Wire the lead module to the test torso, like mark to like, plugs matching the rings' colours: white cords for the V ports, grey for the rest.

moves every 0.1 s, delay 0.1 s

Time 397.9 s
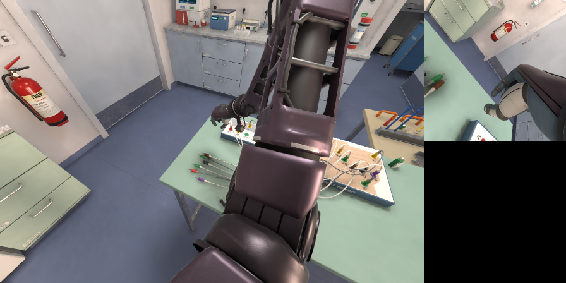C548 R505611366498596527407488534008t512525604i513554605m506536562r492534555l482532550e535510324 E444548

R482506478510468499500
R483509478511468500500e501511508
R484512478511469501500e500514510
R485514479511469501500e500517512
R487517480512469502500e501520513
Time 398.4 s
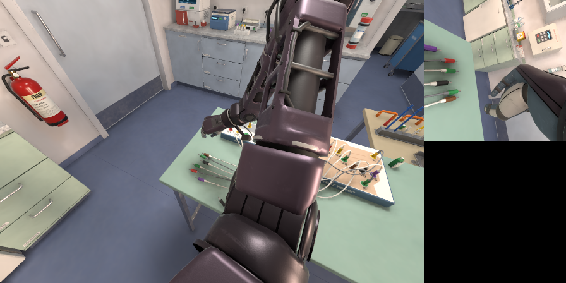C548 R494614355478589540404489473008t512525604i513554605m506536562r492534555l482532550e536514327 E444548

R490519482511469504500
R491521483511469504500
R492521485510470505500
R492520486509473505500
R493519487508478505500e497523510
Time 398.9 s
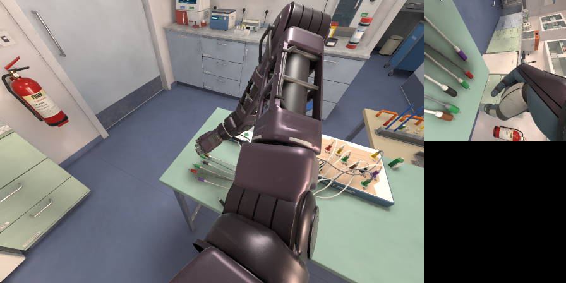C548 R488625346449578537436495423008t512525604i513554605m506536562r492534555l482532550e537527333 E444548

R494517488506483504500e497520508
R495514489504488503500
R495511491502492501500
R497506495
R499502498500499500500
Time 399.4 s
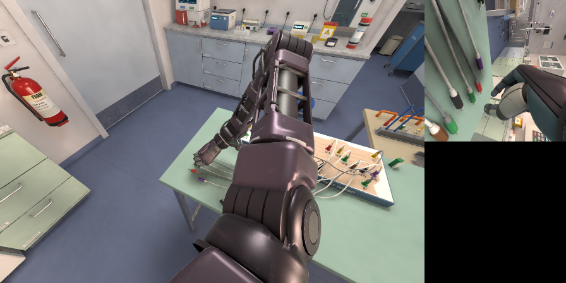C548 R485633340435571527462500408008t512525604i513554605m506536562r492534555l482532550e536537337 E444548

hold
hold
R497510502500504500500
R495520504500507500500
R497521503500506500500
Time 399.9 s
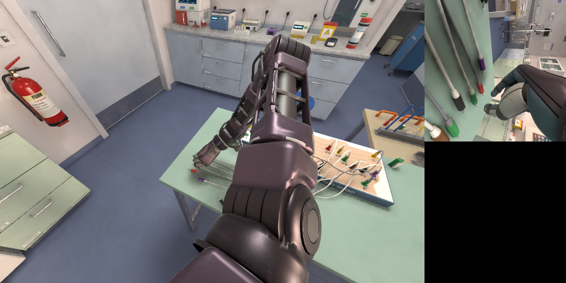C548 R484635340435571528461500408008t512525604i513554605m506536562r492534555l482532550e537540338 E444548

R500516501500503500500
R500509499
hold
R499500499
Rt501504500i501496500
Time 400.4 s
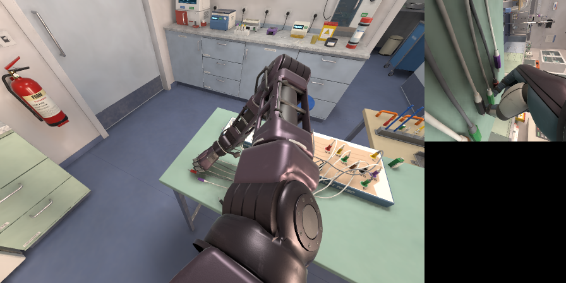C548 R483643341437571531456500410007t512525604i513553605m506536562r492534555l482532550e541548338 E444548

hold
Rt501504500i501495500
Rt500504500i501494500
Rt500504500i501494500
Rt500503499i500495498
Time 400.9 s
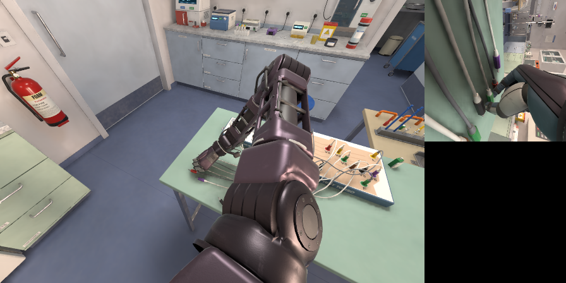C548 R483642341436571531456500410003t513529605i513551606m506536562r492534555l482532550e541548338 E444548

Rt501507497i501491496m500500498r500500498l500501499
Rt501510496i502488495m500500497l501500498
R500500500i502489496r500500497
R500495499t501510497i502489496m500500497l501501498
R499488499m500500497r500500498l501500498
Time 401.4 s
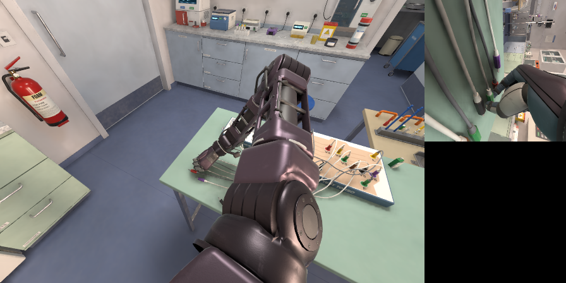C548 R483642341437571531456500410001t512530604i513550605m506537560r492534553l482533548e541548338 E444548

R499480499t501507498i501492498r500500498
R499477499t501504499i501495499m500500497r500500498l500500498
R500484499
Rm500500499r499501499
Rl500501500
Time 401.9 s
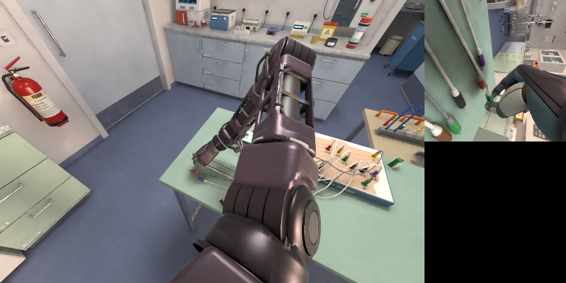C548 R483634341437571531456500410002t513529604i513550606m506537556r492534551l483533546e539539337 E444548

hold
hold
hold
R502493503499502499500t501509497i501491497e496492499
R504487507497505499500t501510497i501490496m500501499r500501498l500500499e492485498
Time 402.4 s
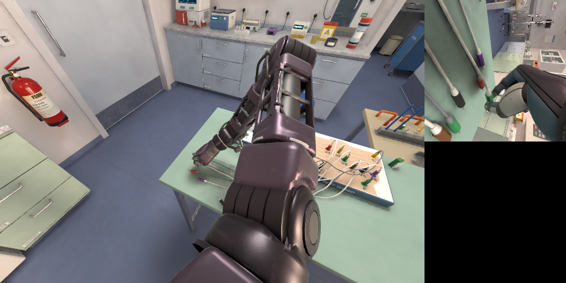C548 R484634341437571531455500410002t513529604i514550606m506537556r491535550l482534546e539539337 E444548

R506481510494509498500t501511497i501489496m500501498l500500498
R507478513490513497500
R508476515486518497500i502490497m500500498r500501498l500501498
R510475516483523496500
R511476517481525496500t501512496i502489496
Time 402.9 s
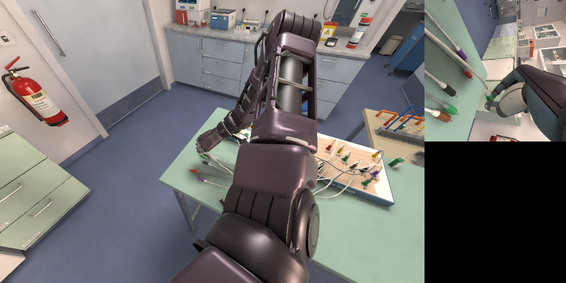C548 R488623348448580532435488425001t513530604i513549606m506538554r491536548l482535543e535528334 E444548

R513477518480526497500t501513495i502486495e491481493
R515480520480526498500t501516494i502484493e493487495
R517484521480527499500t502518493i503482492e496492497
R520488521480527500500t503520492i504480491e499497499
R522491520480527501500t503522490i504479490e501501500
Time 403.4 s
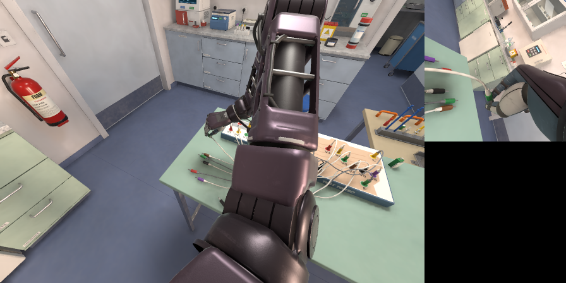C548 R497613359465592520408471474000t513530604i513549605m506538553r491536547l481535543e531519331 E444548

R524494520480527502500e503505502
R524497520479527503500
R525499520479526504500t503521491
R527500519480527505500
R528500517480527506500t502515495i502485494
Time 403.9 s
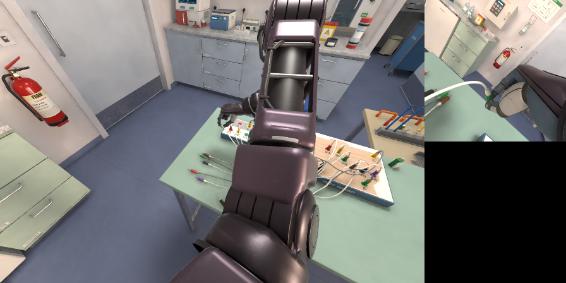C548 R511611370465594500411467532000t513530604i514549605m506538553r491536547l481535543e533521332 E444548

R528500516481527507500t502517494i502483493
R529500514481527507500t502515494i502485494
R530500512481526508500t502518493i503483493e517511499
R531501509482526510500t503520492i504481492
R532502506482527511500t502518493i503483493
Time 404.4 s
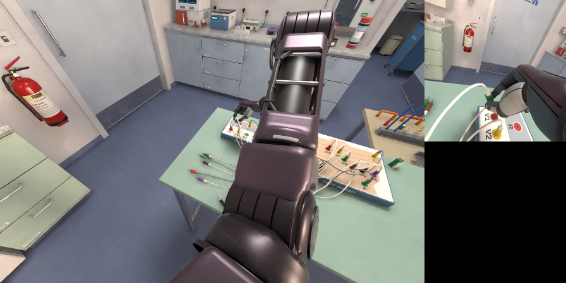C548 R528610378446583488449479583000t513530604i513549605m506538553r491536547l481535543e542528332 E444548

R531505505483525510500t503516494i503485494
R526510503486522509500t502513495i502487495
R518516502489518508500t502511496i502489496
R510519500491514507500t501510497i501490497
R505519500495509505500
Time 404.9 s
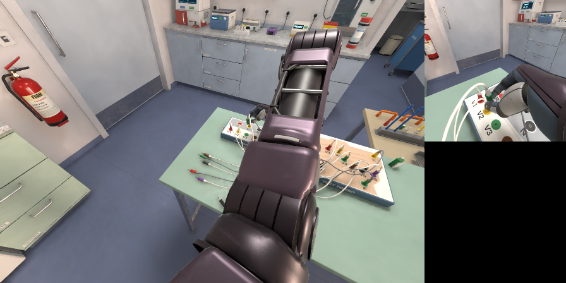C548 R540615380430571491484496599001t513530604i513549605m506538553r491536547l481535543e547533332 E444548

R501517499497505502500
R499512499
R499509499
hold
R499501499
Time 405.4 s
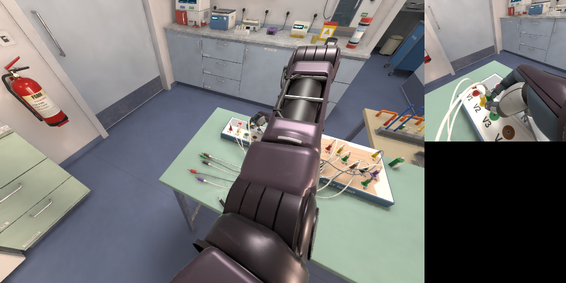C548 R540623380427568493490500600001t513530604i513549606m506537553r491536547l481535543e551540332 E444548

hold
hold
R500507500
R501514500
R501514500
R500510499i502488496
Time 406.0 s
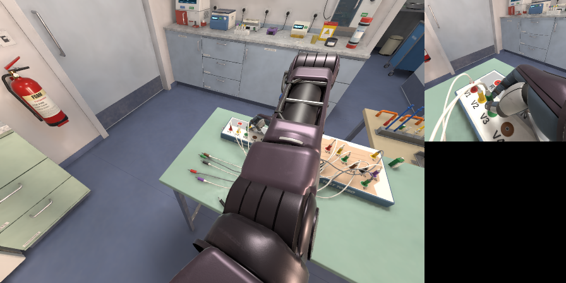C548 R541627380427568493490500600001t513530604i513549606m506537553r491536547l481535543e552543332 E444548

R499507499
R499505499
R499503499
R499503499
hold
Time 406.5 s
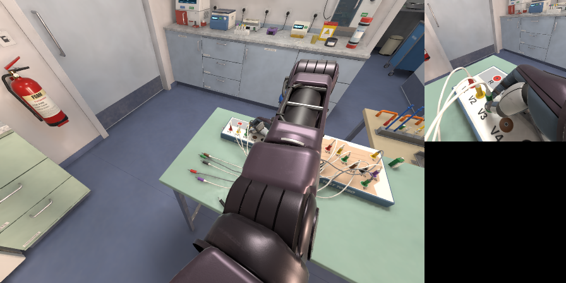C548 R541630380427568493490500600001t513529605i513549606m506537553r491536547l481535543e554547332 E444548

hold
Rt501514496i503486495
Rt501516495i503484494
Rt501519493i503481492
Rt502522491i503479490
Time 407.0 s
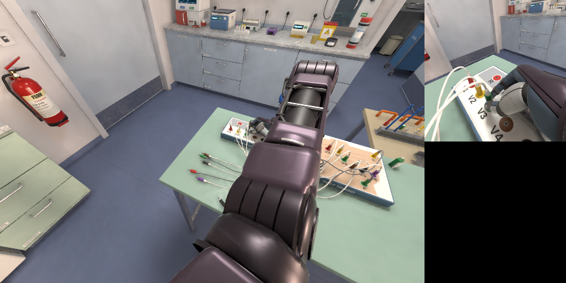C548 R541631380427568493490500600001t513529605i515548606m506537553r491536547l481535543e554547332 E444548

R499501500t502524490i503477489
R499503500
R499504499
R499504499500501500500
R499503499
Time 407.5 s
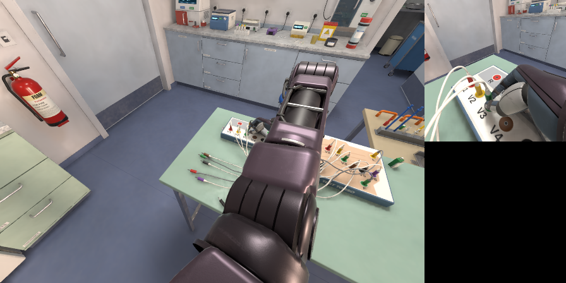C548 R541631381427568493490500600000t514530605i513548606m506537553r491536547l481535543e554548332 E444548

hold
hold
hold
hold
hold
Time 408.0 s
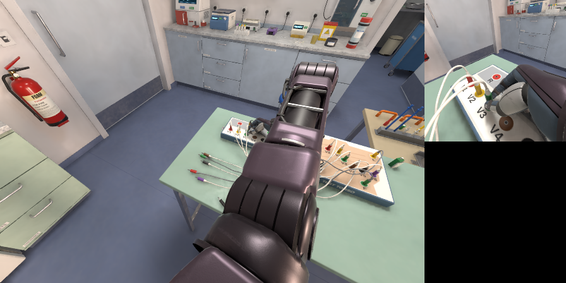C548 R541632380427568494491500600000t514530605i513548606m506537553r491536547l481535543e554548332 E444548

R499502499
R499504499
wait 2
R499502499t502526488i505475487
R499501499
Rt501519492i504481492m500500502r500499501l500500501
Rt500506497i501495497m500500504r500499503l501499503
